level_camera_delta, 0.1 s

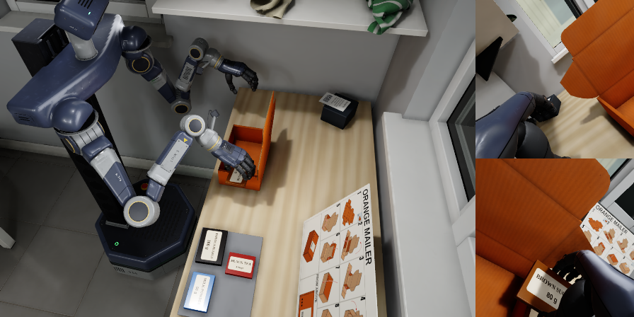R -6 946 752, 16 99 -3, 93 -16 -32, 65, tips 15 8 125, 21 88 126, 4 88 125, -13 89 122, -27 84 109. L 14 896 1122, 40 91 -13, -86 42 28, 72, tips 15 -3 124, 21 -91 125, 4 -91 126, -13 -91 121, -27 -89 109. Base. Camera 1872, -1 76 65, 100 1 0

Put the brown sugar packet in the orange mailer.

R509498549501496507485t501516499i500490500m500495500r500499500l500500500 L500500500500500500501t500500500i500500500m500500500r500500500l499497499 B500500500
